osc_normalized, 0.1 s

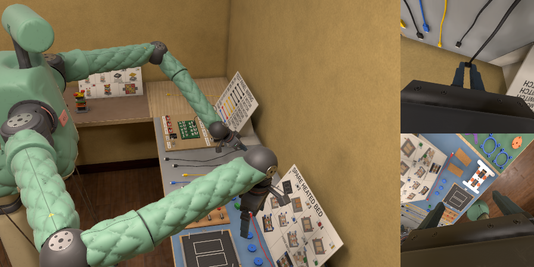R 728 -597 433, 0 0 -100, -65 -76 0, 110. L 957 173 101, 71 11 -69, -16 99 -1, 14. Base. Camera 424 -1307 1246, 17 81 -56, 98 -19 2

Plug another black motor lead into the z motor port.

[0.000, 0.000, 0.000, 0.000, 0.000, 0.000, -1.00, -0.050, 0.033, 0.069, -0.039, 0.093, 0.198, 1.00, 0.000, 0.000, 0.000]
